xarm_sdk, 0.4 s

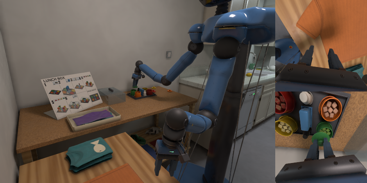R 537 -548 107, 18 -14 -97, 59 80 0, 19. L 404 529 49, 12 1 -99, 99 10 12, 47. Base. Camera 516 1019 516, -1 -96 -29, -100 0 2
right.set_servo_cartesian([536.7, -547.5, 107.5, -179.7, 12.9, 143.6])
right.set_gripper_position(173)
left.set_servo_cartesian([403.9, 529.0, 49.3, 172.9, 0.0, 95.9])
left.set_gripper_position(425)
base.move(0.0, 0.0, 0.0)

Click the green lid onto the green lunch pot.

right.set_servo_cartesian([550.7, -535.8, 96.8, -180.1, 12.6, 145.5])
right.set_gripper_position(120)
left.set_servo_cartesian([403.8, 528.9, 49.3, 172.9, 0.0, 95.9])
base.move(0.0, -0.1, 0.0)
